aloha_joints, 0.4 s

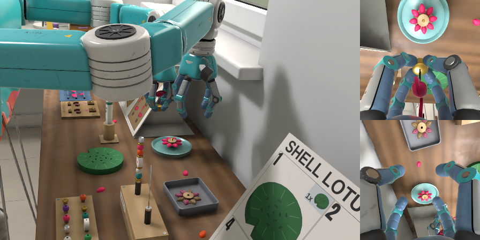R joints 89 48 -62 83 92 -100 -74, 534 -192 197, 0 0 -100, -62 79 0, 59, tips 0 -36 123, 37 0 123, 0 37 123, -37 0 123. L joints 93 17 -68 70 -93 95 33, 490 -19 135, -1 0 -100, 79 -61 -1, 16, tips 0 15 123, 15 0 123, 0 -14 123, -15 0 123. Torso joints 338. Base. Camera 286 -955 507, 25 88 -39, 97 -24 9
[1.623, 0.299, -1.181, 1.222, -1.618, 1.654, 0.577, 0.13, 0.000, 0.015, 0.123, 0.015, 0.000, 0.123, 0.000, -0.014, 0.123, -0.015, 0.000, 0.123, 1.548, 0.830, -1.088, 1.444, 1.614, -1.748, -1.292, 0.47, 0.000, -0.036, 0.123, 0.037, 0.000, 0.123, 0.000, 0.037, 0.123, -0.037, 0.000, 0.123, 0.338, 0.000, 0.000, 0.000]

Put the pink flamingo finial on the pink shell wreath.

[1.574, 0.191, -1.230, 0.939, -1.688, 1.548, 0.798, 0.01, 0.000, 0.004, 0.118, 0.001, 0.000, 0.116, 0.002, 0.004, 0.113, 0.000, 0.000, 0.114, 1.553, 0.869, -1.072, 1.444, 1.628, -1.774, -1.325, 0.47, 0.000, -0.036, 0.123, 0.037, 0.000, 0.123, 0.000, 0.037, 0.123, -0.037, 0.000, 0.123, 0.338, 0.000, 0.000, 0.000]
